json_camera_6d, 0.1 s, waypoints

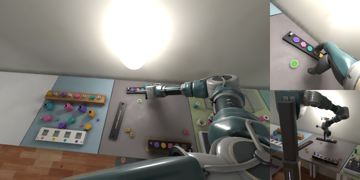R 87 25 863, 0 53 85, 1 -85 53, 72, tips 15 3 124, 24 90 126, 7 90 125, -10 40 66, -22 39 59. Base. Camera 822, 0 -52 -85
{"arm": {"position": [0.087, 0.025, 0.863], "rotation": [-1.000, -0.007, 0.000, 0.006, -0.849, 0.529], "gripper": 0.072, "thumb": [0.015, 0.003, 0.124], "index": [0.024, 0.090, 0.126], "middle": [0.007, 0.090, 0.125], "ring": [-0.010, 0.040, 0.066], "little": [-0.022, 0.039, 0.059]}, "base": [0.000, 0.000, 0.000]}

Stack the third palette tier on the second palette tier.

{"arm": {"position": [0.077, 0.001, 0.881], "rotation": [-0.997, -0.063, 0.038, 0.074, -0.850, 0.521], "gripper": 0.072, "thumb": [0.015, 0.004, 0.124], "index": [0.023, 0.091, 0.126], "middle": [0.007, 0.090, 0.125], "ring": [-0.010, 0.040, 0.065], "little": [-0.021, 0.039, 0.060]}, "base": [-0.001, 0.000, 0.000]}
